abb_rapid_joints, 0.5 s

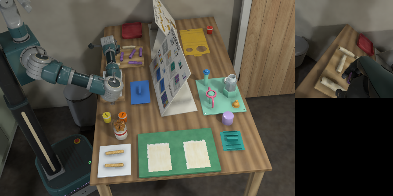R joints 59 36 -69 110 61 -62 10, 491 35 863, 0 1 -100, 51 86 1, 16, tips 15 25 125, 15 68 126, 7 44 74, -10 40 66, -22 39 59. Torso joints 654. Base. Camera -43 -1378 1995, 33 63 -71, 84 -53 -8
MoveAbsJ [58.8,35.6,-68.9,109.9,61.0,-62.5,9.5], vmax, fine, tool0;
g_MoveTo 16.1;
Set_thumb [14.7,24.9,124.5];
Set_index [14.9,68.5,125.8];
Set_middle [6.6,43.5,73.8];
Set_ring [-9.8,40.5,65.9];
Set_little [-21.5,39.2,59.4];
Set_torso [653.9];
Set_base [0.0,0.0,0.0];

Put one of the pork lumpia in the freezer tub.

MoveAbsJ [57.7,35.5,-69.5,109.3,59.8,-61.5,9.1], vmax, fine, tool0;
g_MoveTo 15.8;
Set_thumb [14.9,25.6,124.5];
Set_index [14.8,68.2,125.8];
Set_ring [-9.8,40.5,66.0];
Set_little [-21.4,38.8,59.7];
